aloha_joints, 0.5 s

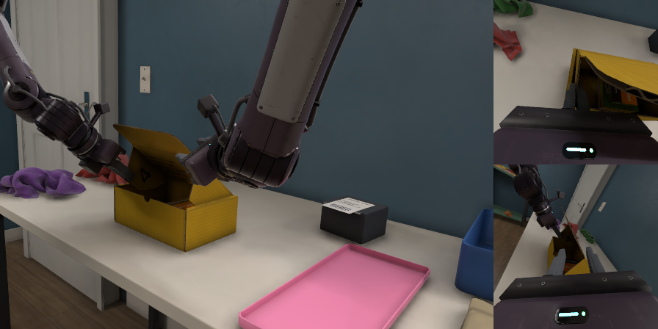R joints 61 50 -126 90 40 30 31, 451 -66 213, 33 94 -11, 81 -22 54, 40. L joints 66 45 -133 103 27 -56 102, 483 187 116, 76 1 -64, 6 -100 6, 2. Torso joints 909. Base. Camera -38 -574 330, 78 60 -19, 62 -78 6
[1.151, 0.780, -2.322, 1.802, 0.476, -0.970, 1.786, 0.02, 1.058, 0.870, -2.192, 1.574, 0.695, 0.521, 0.546, 0.36, 0.909, 0.000, 0.000, 0.000]

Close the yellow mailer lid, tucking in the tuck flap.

[1.150, 0.779, -2.323, 1.802, 0.478, -0.971, 1.786, 0.03, 1.062, 0.747, -2.162, 1.315, 0.774, 0.947, 0.428, 0.36, 0.909, 0.000, 0.000, 0.000]
